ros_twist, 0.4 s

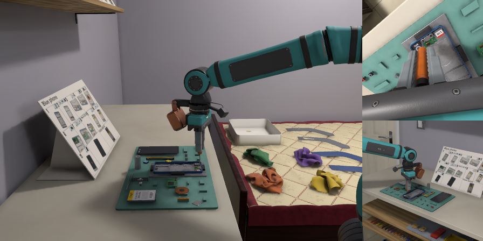R 559 -159 889, -1 0 -100, 28 96 -1, 15. Base. Camera 538 821 1274, 8 -95 -29, -100 -8 -1

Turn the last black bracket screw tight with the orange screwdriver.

twist: {linear: {x: 0.000, y: -0.001, z: 0.001}, angular: {x: 0.03, y: 0.00, z: 2.07}}
gripper: {position: 0.000}
cmd_vel: {linear: {x: 0.000, y: 0.000}, angular: {z: 0.000}}
